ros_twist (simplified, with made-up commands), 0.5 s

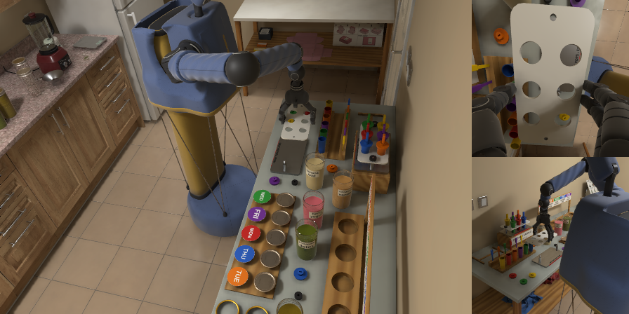R 571 -40 197, 0 1 -100, -96 -27 0, 119, tips 0 -74 177, 15 67 179, -15 67 178. Base. Camera 1220 -1433 1397, -44 59 -68, 85 51 -11

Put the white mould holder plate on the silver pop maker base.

twist: {linear: {x: -0.086, y: -0.188, z: -0.085}, angular: {x: 0.00, y: 0.00, z: 0.00}}
gripper: {position: 0.104}
thumb: {thumb_x: 0.000, thumb_y: 0.000, thumb_z: 0.000}
index: {index_x: 0.000, index_y: 0.000, index_z: 0.000}
middle: {middle_x: 0.000, middle_y: 0.000, middle_z: 0.000}
cmd_vel: {linear: {x: 0.000, y: 0.000}, angular: {z: 0.000}}
